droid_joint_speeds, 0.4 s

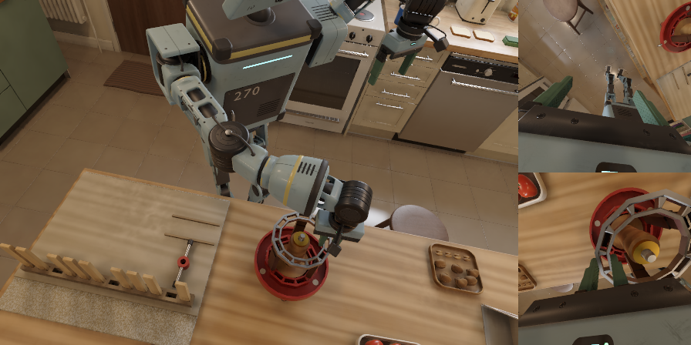R joints 100 4 -84 42 -95 93 77, 614 -80 231, -1 0 -100, -64 -77 0, 22. L joints -2 142 39 108 142 -87 42, 352 251 495, 0 0 -100, 0 -100 0, 110. Torso joints 499. Base. Camera 799 -477 986, -49 36 -79, 50 86 9

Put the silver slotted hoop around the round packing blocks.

[-0.10, -0.01, -0.03, -0.03, -0.03, -0.10, -0.02, 1.00, 0.00, 0.00, 0.00, 0.00, 0.00, 0.00, 0.00, 0.00, 0.000, 0.000, 0.000, 0.000]
